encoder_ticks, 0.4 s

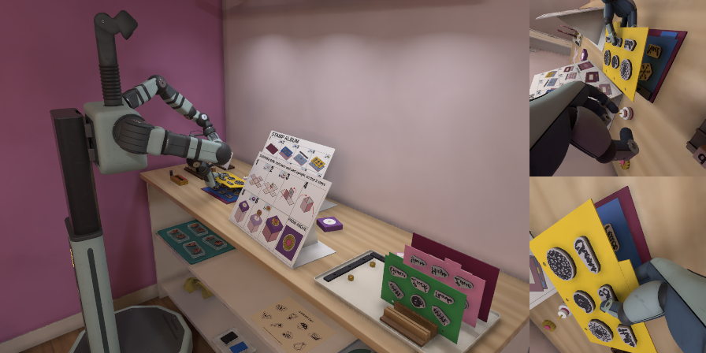R joints 72 8 85 98 60 55 141, 504 67 72, 91 36 -21, -18 -10 -98, 3, tips 13 29 104, 18 45 106, 3 44 104, -11 42 103. L joints 118 27 2 76 -31 -36 -102, 579 256 125, 31 2 -95, 3 100 3, 15, tips 14 -20 90, 14 -59 91, 5 -37 62, -9 -34 55. Torso joints 778. Base. Camera -220 -1453 690, 50 80 -34, 85 -53 0
2870,2142,3011,3160,2732,2678,3653,3,13,29,104,18,45,106,3,44,104,-11,42,103,3390,2358,2075,2916,1695,1638,886,15,14,-20,90,14,-59,91,5,-37,62,-9,-34,55,778,0,0,2048

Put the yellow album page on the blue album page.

2859,2108,3019,3127,2803,2691,3693,0,12,59,89,15,21,94,4,39,102,-9,35,99,3390,2358,2075,2916,1696,1638,886,16,14,-20,90,14,-59,91,5,-37,62,-9,-34,55,778,0,0,2048
